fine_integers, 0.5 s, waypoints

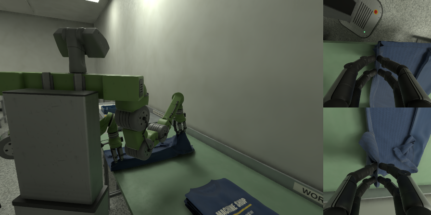R 564 -423 1001, 16 -11 -98, 81 58 7, 0, tips 19 -4 147, 18 11 147, -18 7 147, -18 -9 147. L 308 -49 899, 6 -12 -99, 83 56 -2, 0, tips 18 5 147, 18 -11 148, -18 -7 148, -18 8 147. Base. Camera -600 -374 1435, 97 7 -22, 8 -100 3
56441,-42329,100089,13605,26113,-298,0,1908,-438,14717,1842,1097,14702,-1842,664,14726,-1842,-880,14733,30808,-4873,89919,14148,26808,-1252,0,1831,520,14707,1842,-1069,14755,-1842,-673,14773,-1842,845,14723,0,0,0

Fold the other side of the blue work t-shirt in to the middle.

61735,-38679,99066,11696,26923,-328,0,1871,3182,11964,1842,-3817,10810,-1842,-4021,10652,-1842,3986,10650,32557,-3661,89544,14158,26921,-1525,0,1827,-3117,12032,1842,4029,10659,-1842,4297,10485,-1842,-3960,10729,15,10,-2
